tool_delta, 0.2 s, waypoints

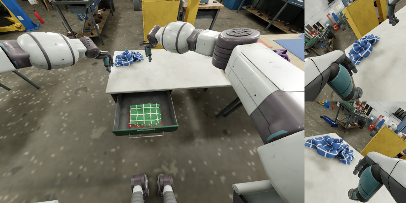R -29 527 807, 0 100 1, -26 0 97, 50, tips 22 23 153, 30 93 154, 6 93 154. L -337 530 677, -1 100 0, 3 0 -100, 50, tips 21 -23 153, 30 -93 155, 6 -93 154. Base. Camera 1444, 0 83 55, 100 0 0

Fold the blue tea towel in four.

R500500500500500500501t500500499i500501500m500500500 L500500500500500500501t500500500i500500500m500500500 B515500500
